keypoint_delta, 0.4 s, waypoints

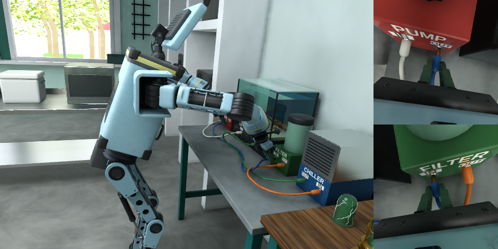R 462 560 1215, 48 87 13, 26 0 -97, 18. L 302 557 1775, 48 87 14, 26 1 -96, 18. Base. Camera 1415, 2 31 95, 100 -6 0

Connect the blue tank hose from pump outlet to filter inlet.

R511502503506499484497499518 L512502503495499517504500483 B500500500
